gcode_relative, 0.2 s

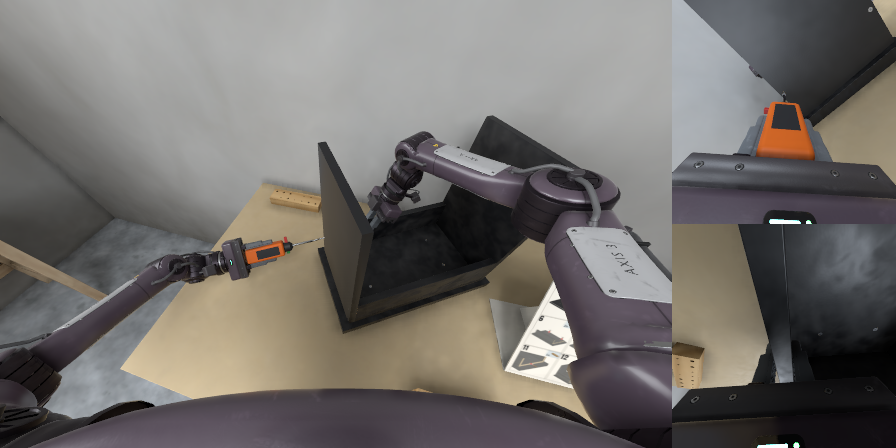R 588 -101 876, -12 40 -91, -96 -29 0, 18. L 497 199 868, 29 -96 0, -62 -19 -76, 42. Base. Head 0 50. Camera 128 6 1432, 64 0 -77, 0 -100 0

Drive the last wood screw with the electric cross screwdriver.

T1 G91 G1 X0.0 Y0.0 Z0.0 A0.0 B0.0 C0.0 S0.0
T2 G91 G1 X0.0 Y0.0 Z0.0 A0.0 B0.0 C0.0 S31.8
